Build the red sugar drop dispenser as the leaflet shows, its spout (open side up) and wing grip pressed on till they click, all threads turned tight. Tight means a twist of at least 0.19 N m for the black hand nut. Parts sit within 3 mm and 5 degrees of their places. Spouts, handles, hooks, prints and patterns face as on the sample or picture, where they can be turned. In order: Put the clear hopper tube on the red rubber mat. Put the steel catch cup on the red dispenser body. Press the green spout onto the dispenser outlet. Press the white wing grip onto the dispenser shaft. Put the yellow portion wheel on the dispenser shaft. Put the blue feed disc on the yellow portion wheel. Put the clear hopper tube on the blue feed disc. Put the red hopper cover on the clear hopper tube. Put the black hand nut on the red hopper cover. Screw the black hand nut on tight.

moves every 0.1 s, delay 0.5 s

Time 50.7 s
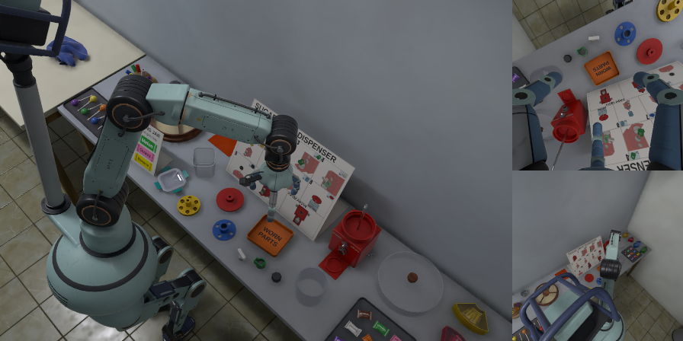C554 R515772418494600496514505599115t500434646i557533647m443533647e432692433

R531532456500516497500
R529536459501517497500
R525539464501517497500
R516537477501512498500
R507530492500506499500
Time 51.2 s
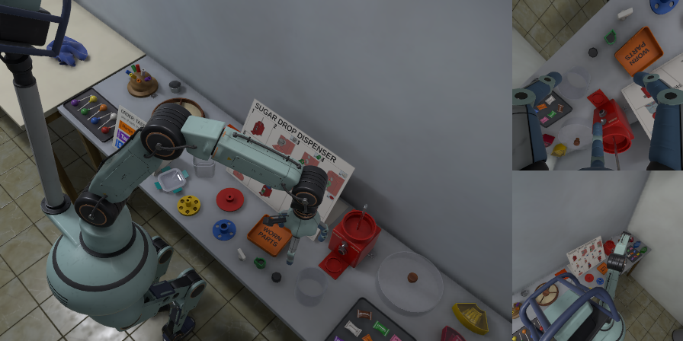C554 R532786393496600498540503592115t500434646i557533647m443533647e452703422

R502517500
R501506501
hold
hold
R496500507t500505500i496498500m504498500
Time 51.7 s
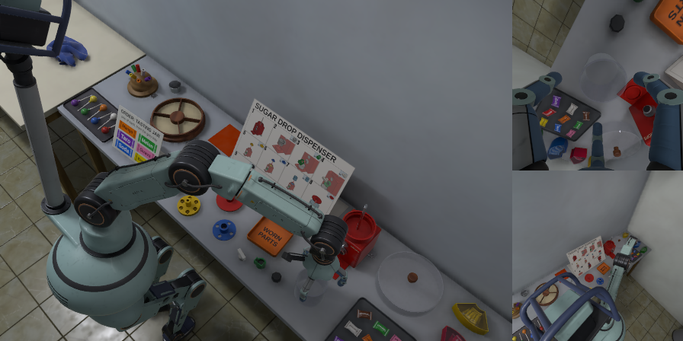C554 R544805375499600501563500578115t500434646i557533647m443533647e467719408

R492501512
R493506509t500505500i496498500
R497512503i496497500m504498500
R500514500i496497500m504498500
R501513500t500501500i496497500m504498500
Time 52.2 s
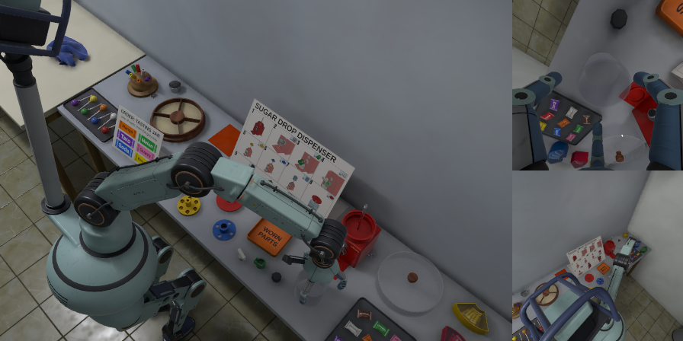C554 R544808376500600500563500578115t500434646i557533647m443533647e468720408

R500511500t500503500i496498500m504498500
R500508500i496498500m504498500
Rt500504500i496498500m504498500
Rt500503500i496498500m504497500
Rt500504500i496498500m504497500
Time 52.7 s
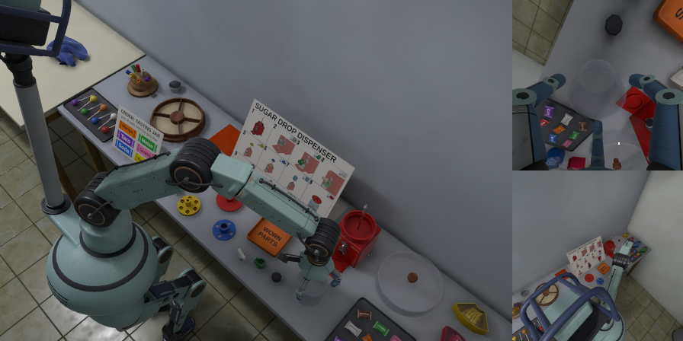C554 R542813379500600500563500578102t500440646i551529647m449530647e467719410

Rt500503500i496498500m504497500
Rt500498500i496497500m504498500
Rt500499500i499499500m501500500
Rt500504500i494496499m506497499
Rt500510500i488494499m512493499
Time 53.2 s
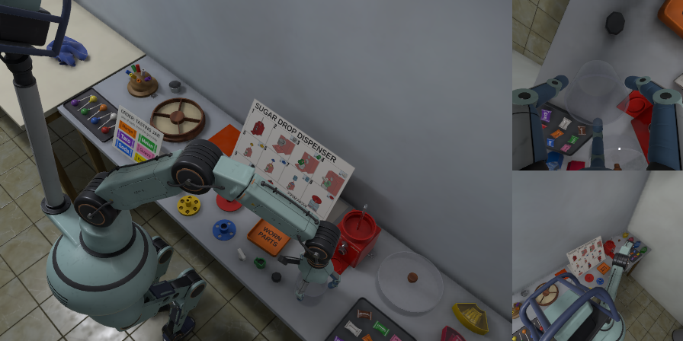C554 R542816379500600500563500578091t500444646i546526647m454526647e468720410

Rt500513500i485492498m515491498
Rt500512499i485492498m515492498
R500498500t500511499
R500487500
R498473502500499500500
R492459512500497500500
R485452524499495501500
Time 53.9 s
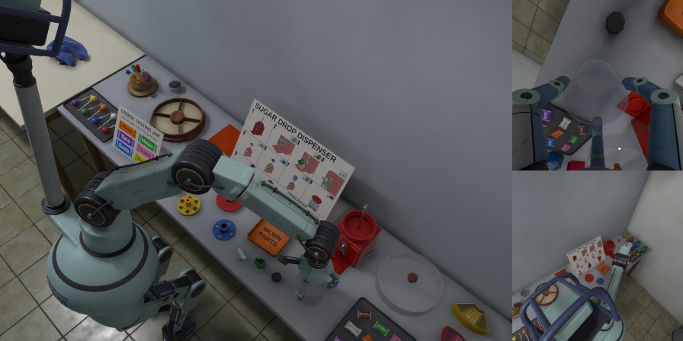C554 R542815379500600500563500578085t500447647i543524646m457524647e468720410

R479454537499494501500
R474463545499493502500
R471473550500493503500
R469479554501493503500
R469485555501493503500
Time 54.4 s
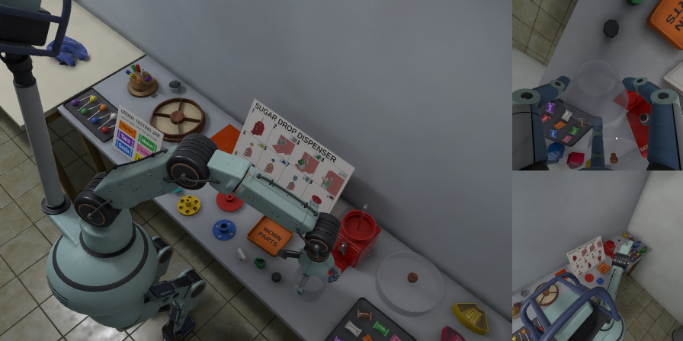C554 R541805381500600500561500579084t500447647i542524646m457525647e464715412

R468488556501493504500
R468491556501494504500
R468493556501494503500
R467495556502493503500
R467495556502493503500
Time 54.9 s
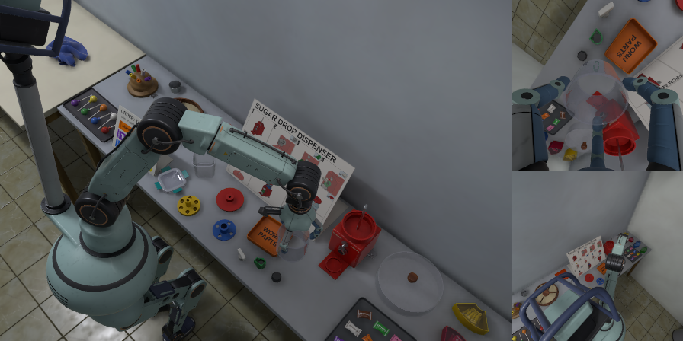C554 R527787405497600499551503586084t500447647i542524646m457525647e448700426

R467496557502493503500
R467497557502494502500
R467498557502494502500
R467499556502493502500
R468500556503493502500
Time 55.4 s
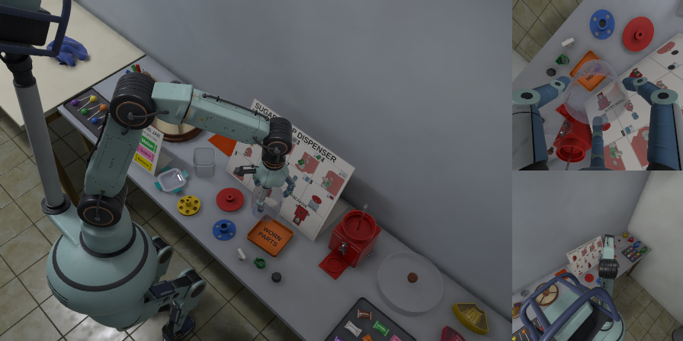C554 R509782434493600499540504592084t500447647i542524646m457525647e431692436

R468500557503493502500
R468501559503493501500
R469504559503493501500
R472507559502493500500
R476511560502492499500
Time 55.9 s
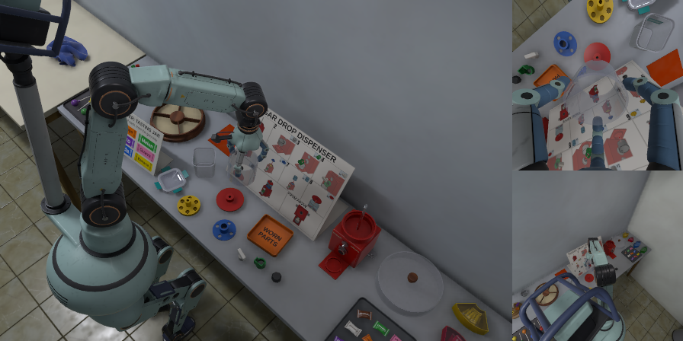C554 R491780464490599500528503596084t500447647i542524646m457525647e419688441

R485518559502492498500
R493527558502492496500
R502538550501493494500
R506546539500493493500
R506546525499494495500
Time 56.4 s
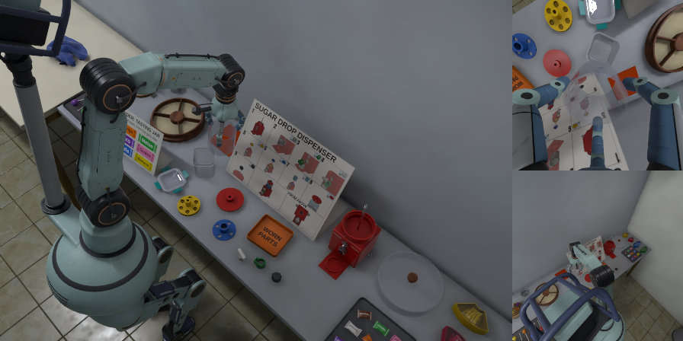C554 R474782495489599501515501599084t500447647i542524646m457525647e417688445

R504539512500497497500
R502533504500499498500
R500526501
R500515501
R500505500
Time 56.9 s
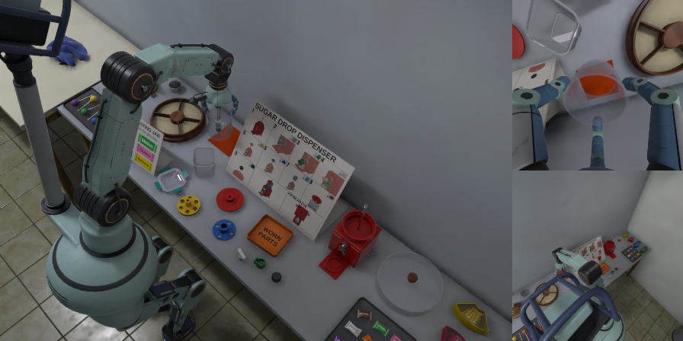C554 R472798522497600500500500600084t500447647i542524646m457525647e426696460

hold
Rm515493498
R500500500
R500502500
R500503500
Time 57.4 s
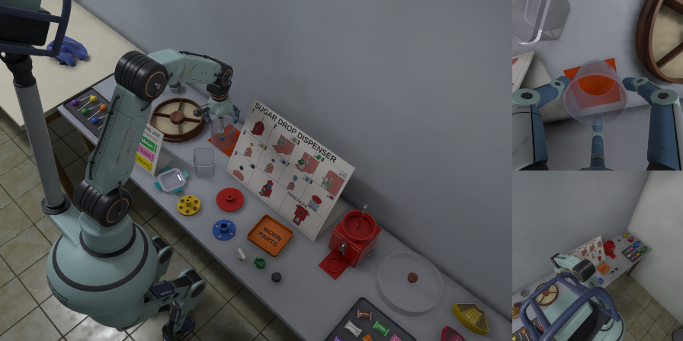C554 R473813525500600499497501600084t500447647i542524646m457525647e430702468

R500504500
R500505500
R500505500
R500499500
hold
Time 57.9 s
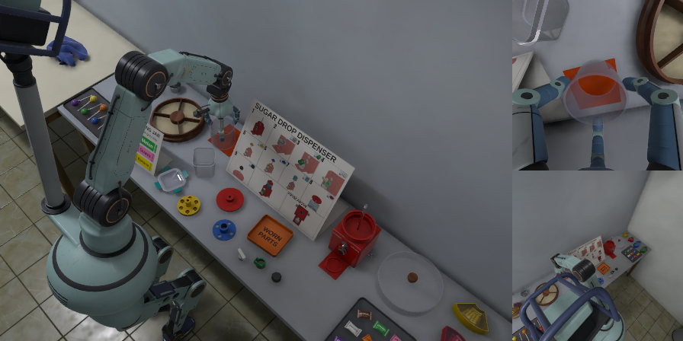C554 R473814525500600500497500600084t500447647i542524646m458525647e430702468

hold
hold
hold
hold
R500500499t500506500i491495499m509495499
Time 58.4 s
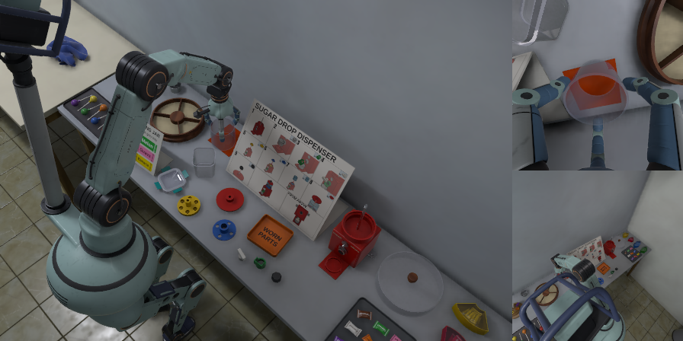C554 R473815525500600500498500600084t500447646i543524646m458525647e431702468

Rt500501500i498499500m502499500
R500500500t500498500i502501500m499501500
Rt500496500i503502500m497502500
Rt500492500i508505500m492505500
Ri508505500m491505500
Rt500498500i506503500m494503500
Ri502501500
hold
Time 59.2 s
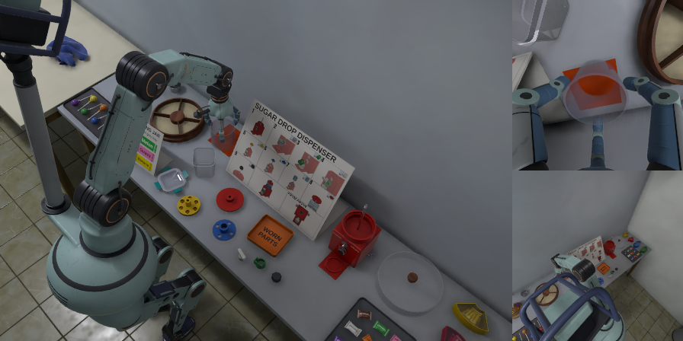C554 R473815525500600500498500600088t500446646i544525647m456526647e431702468

R500498500
R500493500
R500482500
R500473500
R500470500
R500475500
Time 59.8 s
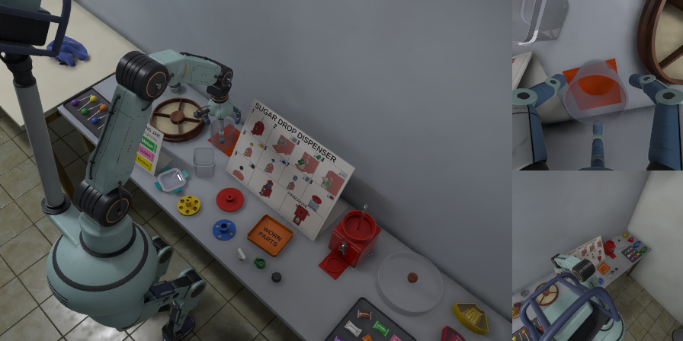C554 R473815525500600500497500600103t500441647i551529647m448530647e431702468

R500487500
R500496500
R500500500
hold
R497500503500498500500t500510500i492495500m508495500
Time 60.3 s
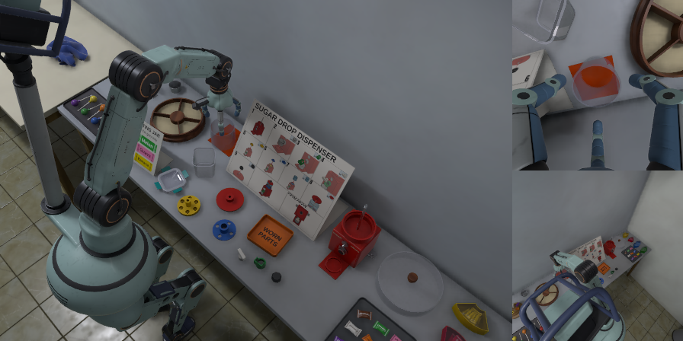C554 R473803525501600500498500600103t500441647i551529647m448530647e428699464

R491501512500494499500t500513500i490494500m510494500
R482502523500489498500i490494500m510494500
R472503535500482498500i496498500m509495500
R464504544500477497500t500503500i496498500m504498500
R461504548501476496500t500499500i499500500m501500500
R459505549501475496500t500504499i493496499m505497499
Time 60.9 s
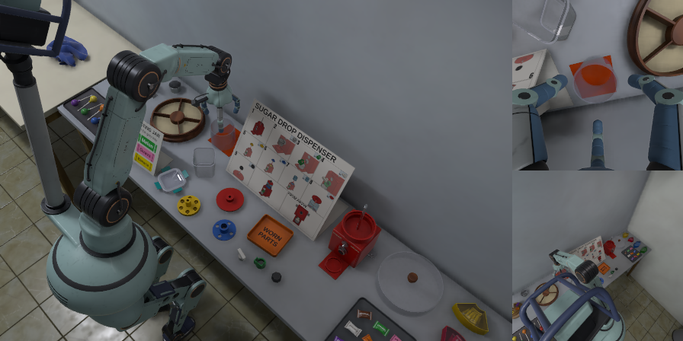C554 R472801526501600500495500600094t500445647i548528647m452528647e427698464

R458505549501475496500t500501500i499500500m501499500
R459505549502475496500t500506499i494496499m507496499
R460505548502475496500t500501500i500500501m499500500
R460506548502475495500
R460507549502474495500t500499501
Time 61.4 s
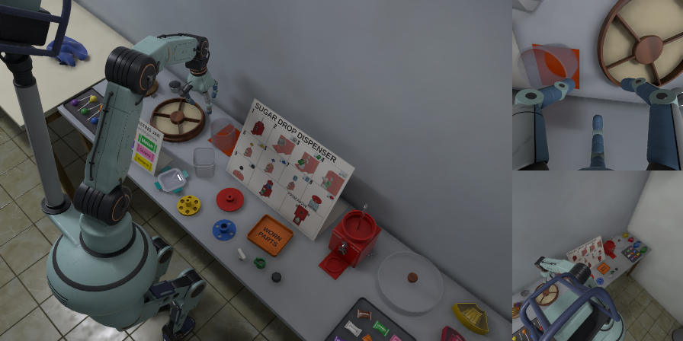C554 R455803548506600501459502591076t500454647i541523647m461523647e423702473

R464509550502474495500
R471513551503474495500
R479518545503477495500i500500499
R491523527502486497500
R499523511501494499500
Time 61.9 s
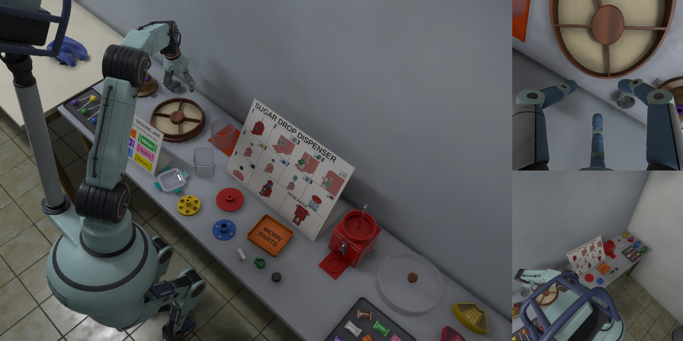C554 R433806574513599507422506562070t500457646i538522647m463521646e415711488

R503513502
hold
hold
R500500500
R500501499t500502499i498499500m502499500
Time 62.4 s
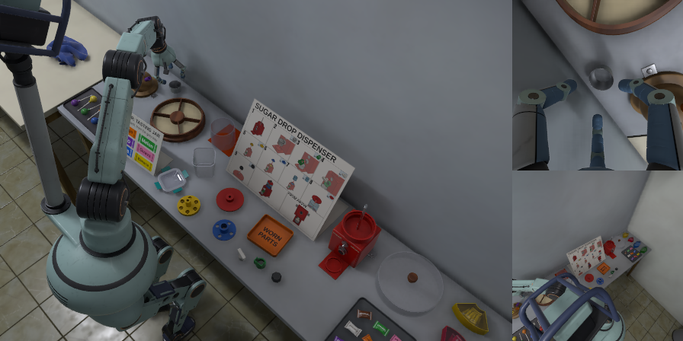C554 R421815595516598515405511529070t500457647i538522646m462522646e407727503

R500504496t500506499i494497499m506497499
R500508494t500501500i499500500m501500500
R500513496t500504500i495497500m505497500
R500515499t500499501i501500501m499500501
R500517500
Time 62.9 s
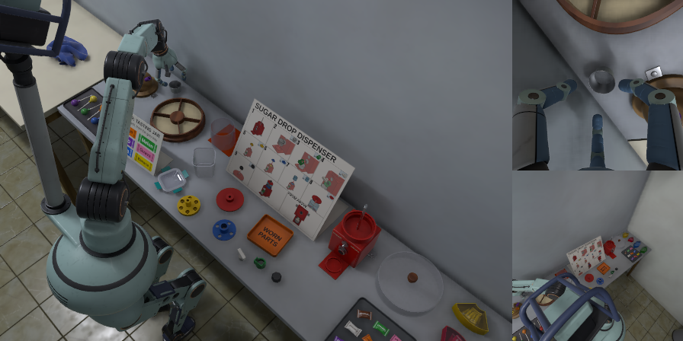C554 R422817596516597516405511529071t500457647i538522646m462522646e408729503

R500515500
R500511500t500499500
R500506500
R500503500
hold
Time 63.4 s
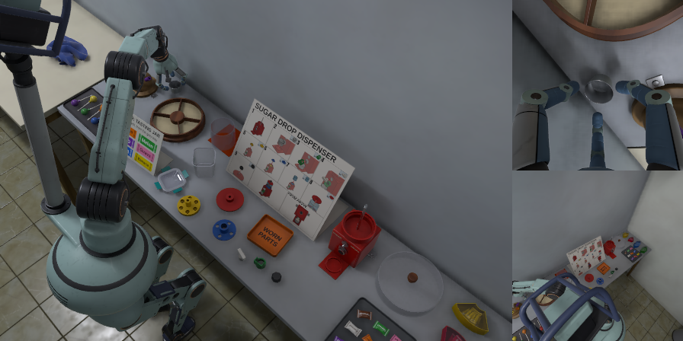C554 R421823594516597516405511529062t500461647i534519646m466519646e408729503

hold
Rt500504500i497498500m504498500
Rt500506500i495498500m505498500
Ri495498500m505498500
Rt500506500i495498500m505497500
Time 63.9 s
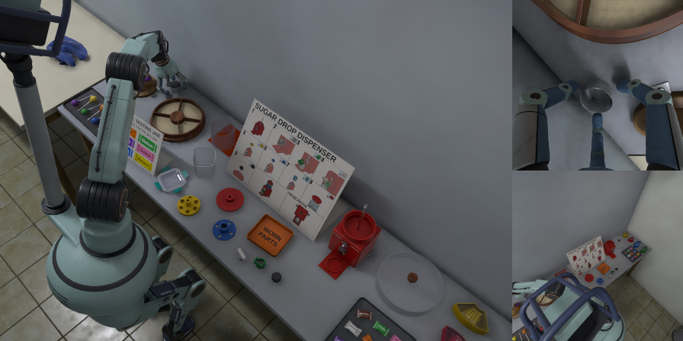C554 R422827594516597516405511529065t500459647i535520647m465520647e408731505

Rt500506500i496497500m505497500
Rt500506500i496497500m505497500
Rt500506500i496497500m505497500
Rt500503500i495497500m502499500
Rt500503499i497498499m503498499
Rt500506497i493496497m508495497
Rt500510496i489494495m512493495
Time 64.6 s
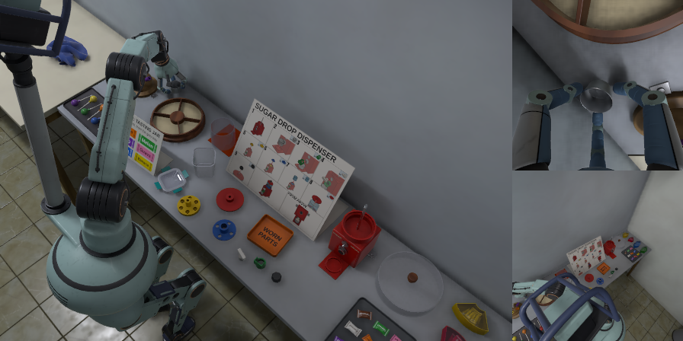C554 R421827594516597516405511529050t500468647i529517647m472516647e408731505

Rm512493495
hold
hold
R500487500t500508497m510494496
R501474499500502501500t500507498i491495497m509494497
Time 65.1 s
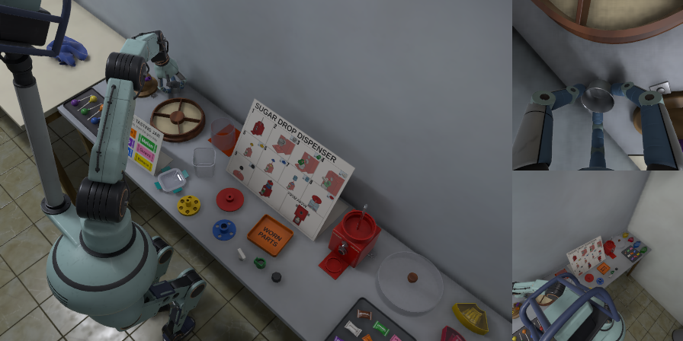C554 R421827594516597516405511529044t500471647i526515647m474515647e408731505

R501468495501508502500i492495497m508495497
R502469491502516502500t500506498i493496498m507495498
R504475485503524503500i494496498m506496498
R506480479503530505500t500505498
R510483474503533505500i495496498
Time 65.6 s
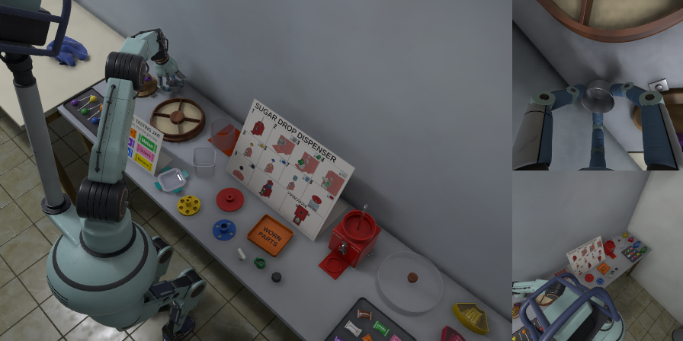C554 R422824594516597516405511529043t500471646i526515646m475515646e408730504

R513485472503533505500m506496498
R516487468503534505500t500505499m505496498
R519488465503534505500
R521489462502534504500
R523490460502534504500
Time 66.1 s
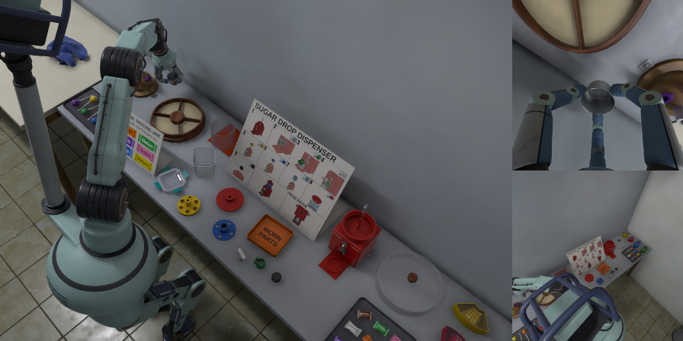C554 R424810586516598514424503565042t500471646i526515646m475515646e409720497

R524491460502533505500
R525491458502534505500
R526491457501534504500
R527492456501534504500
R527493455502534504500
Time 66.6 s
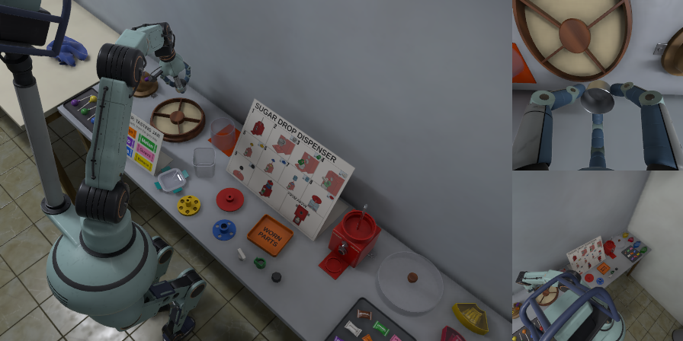C554 R434803567516598510477494597043t500471647i526515646m475515646e413707484

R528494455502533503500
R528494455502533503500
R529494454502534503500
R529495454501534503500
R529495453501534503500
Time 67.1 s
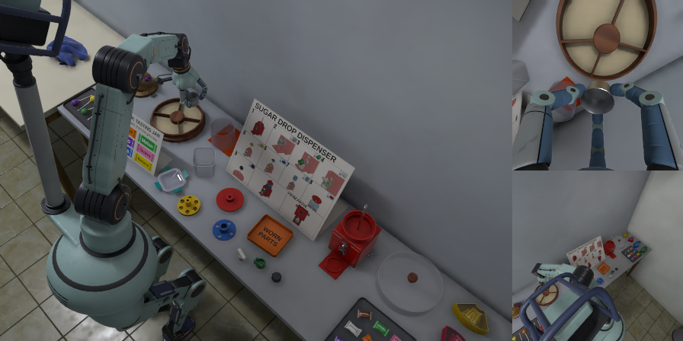C554 R448799544512599505541490591042t500471647i526515646m475515646e417697468

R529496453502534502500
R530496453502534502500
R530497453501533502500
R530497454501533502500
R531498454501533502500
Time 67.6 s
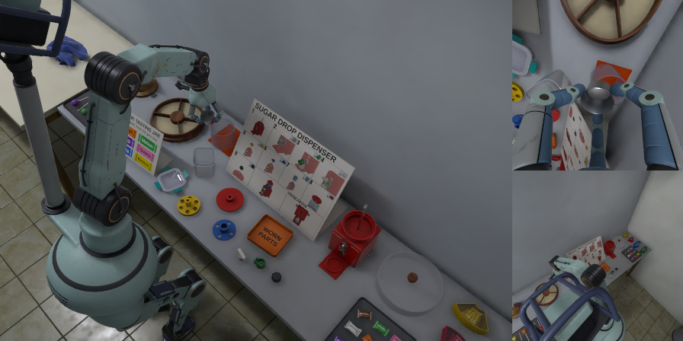C554 R463796519509600503587491548042t500471647i526515646m475515646e418691454

R532499454501534502500
R533499454501534502500
R532499454502533501500i496496498
R532500454502533501500
R532501453501534502500
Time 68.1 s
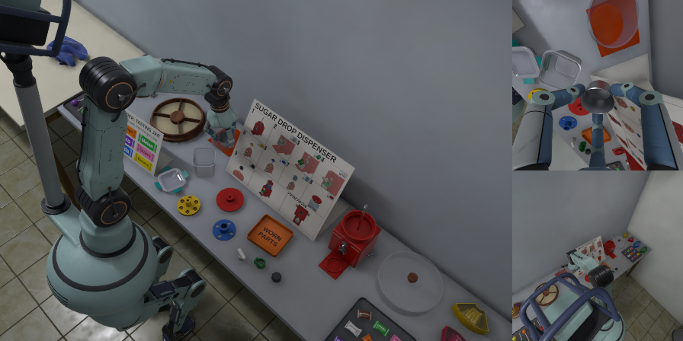C554 R479794493506600502599495486042t500471647i526515646m475515646e417688445

R532501453501534502500
R533501453502534501500
R532501454502533501500
R532502453502533501500i495496499m504496499
R531502454502533501500
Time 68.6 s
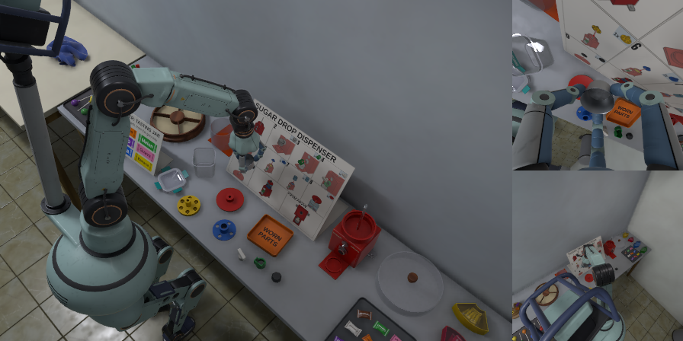C554 R496794468503600504571500430043t500471647i526514646m475515646e421689442

R531502454503534502500
R530502455503534501500
R529503456503534501500
R528503457503533501500
R528503458503533501500
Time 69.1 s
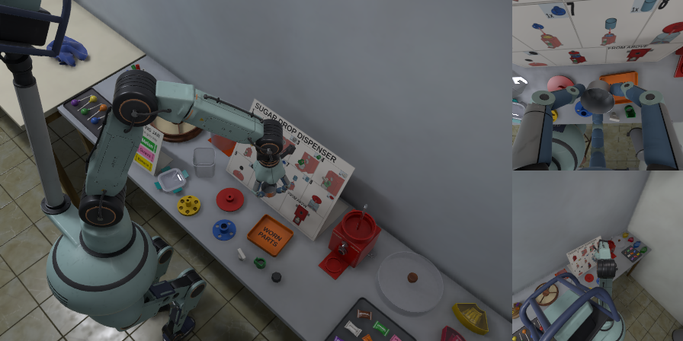C554 R514794443503600506515506401043t500471647i526514646m475515646e433693438

R527503460503533501500
R526504462504534501500
R525504464504534501500
R523504466504533501500
R520505470504533501500
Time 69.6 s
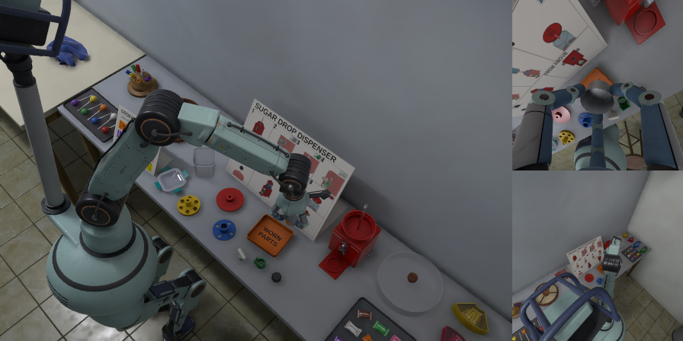C554 R530795419504599511453511413043t500471647i526514646m475514646e447700430

R518506475504534502500
R516507480504533502500
R514508485505532502500
R513511490505530502500
R513516496504525502500
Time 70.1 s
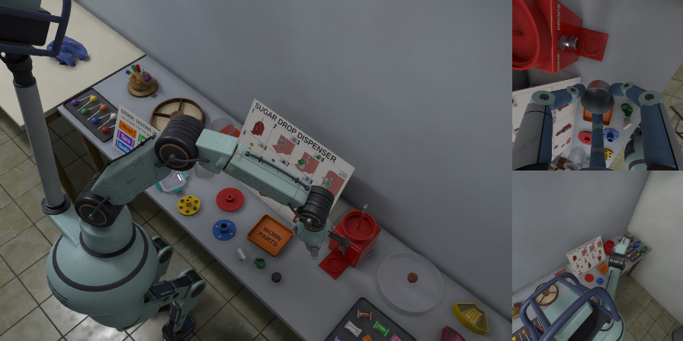C554 R544798399509599514410514459043t500471647i526514646m475514646e459709418

R512521503502514500500
R510524508
R505515506
hold
R500500500
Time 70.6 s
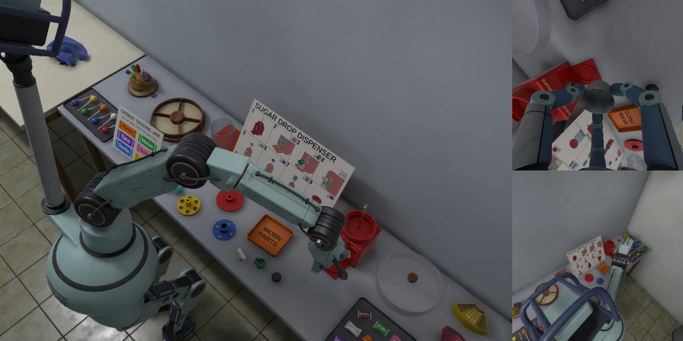C554 R552802391513598516402510517043t500471647i526514646m475514646e465717411

hold
R500502501
R502508503501499499500
R505515506503497498500t500506498i495497498m504495498
R507520507503497497500
